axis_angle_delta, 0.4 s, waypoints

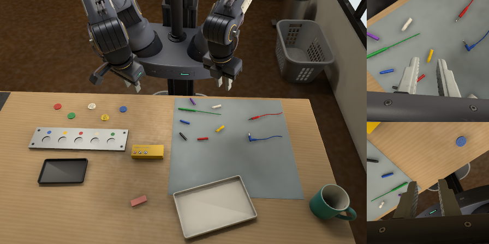R 468 -72 228, -22 3 -98, -45 -89 7, 28. L 399 216 197, -9 17 -98, 51 85 10, 24. Camera 1022 158 825, -58 -7 -81, -12 99 0

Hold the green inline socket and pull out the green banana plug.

right position: 3.0 2.5 -1.4; rotation: -0.04 0.42 -0.91 24.9
left position: -1.7 -7.4 -4.8; rotation: 0.25 0.24 -0.94 26.4
